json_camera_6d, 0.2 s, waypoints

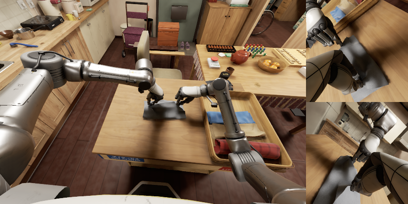R 143 7 726, -39 51 77, -91 -35 -23, 0, tips 16 38 136, 19 49 133, 7 48 68, -12 46 60. L -12 8 724, -36 56 75, -93 -22 -28, 0, tips 17 -41 134, 18 -54 135, 7 -49 68, -11 -47 60. Base. Camera 638, 0 -63 -78
{"right": {"position": [0.143, 0.007, 0.726], "rotation": [-0.148, 0.787, -0.599, -0.908, -0.348, -0.233], "gripper": 0.000, "thumb": [0.016, 0.038, 0.136], "index": [0.019, 0.049, 0.133], "middle": [0.007, 0.048, 0.068], "ring": [-0.012, 0.046, 0.060]}, "left": {"position": [-0.012, 0.008, 0.724], "rotation": [-0.010, 0.798, -0.603, -0.934, -0.223, -0.279], "gripper": 0.000, "thumb": [0.017, -0.041, 0.134], "index": [0.018, -0.054, 0.135], "middle": [0.007, -0.049, 0.068], "ring": [-0.011, -0.047, 0.060]}, "base": [0.000, 0.000, 0.000]}

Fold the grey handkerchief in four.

{"right": {"position": [0.147, 0.002, 0.755], "rotation": [-0.148, 0.788, -0.598, -0.908, -0.348, -0.234], "gripper": 0.000, "thumb": [0.022, 0.081, 0.114], "index": [0.026, 0.016, 0.112], "middle": [0.007, 0.048, 0.068], "ring": [-0.012, 0.046, 0.060]}, "left": {"position": [-0.011, 0.004, 0.754], "rotation": [0.002, 0.781, -0.625, -0.904, -0.266, -0.335], "gripper": 0.001, "thumb": [0.022, -0.079, 0.115], "index": [0.026, -0.018, 0.113], "middle": [0.007, -0.049, 0.068], "ring": [-0.011, -0.047, 0.060]}, "base": [0.000, 0.000, 0.000]}
